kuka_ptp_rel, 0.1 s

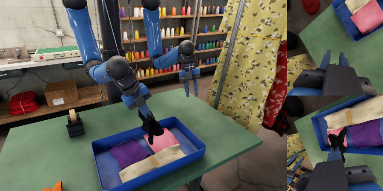R joints -6 28 87 25 -104 16, 609 -65 178, 11 42 -90, 0 -90 -43, 3. L joints 0 9 115 0 -102 -45, 538 215 168, 38 0 -93, -66 -71 -27, 30. Torso joints 716. Base. Camera 1064 -289 548, -79 36 -49, 42 91 -1

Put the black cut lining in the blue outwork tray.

R: PTP_REL {A1 0.83, A2 -0.44, A3 -0.81, A4 0.40, A5 0.84, A6 -1.26}
R: GRIP(3.2)
L: PTP_REL {A1 0.00, A2 -0.06, A3 0.13, A4 0.00, A5 -0.03, A6 0.00}
